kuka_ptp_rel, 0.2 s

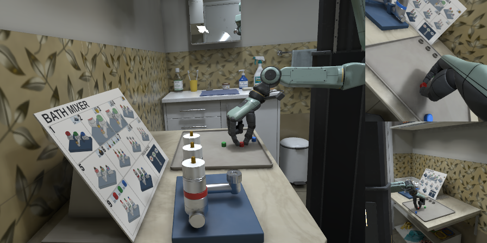R joints 71 -22 115 19 -60 -32, 257 -285 25, 0 0 -100, 73 -69 0, 3, tips 19 40 148, 21 72 149, 8 52 84, -13 49 75. Torso joints 753. Base. Camera 1104 140 337, -75 -62 -23, -63 78 -7

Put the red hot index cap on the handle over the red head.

GRIP(0.0)
SET_middle({middle_x 0.0, middle_y 0.3, middle_z -2.5})
SET_ring({ring_x 0.0, ring_y 0.5, ring_z -1.8})
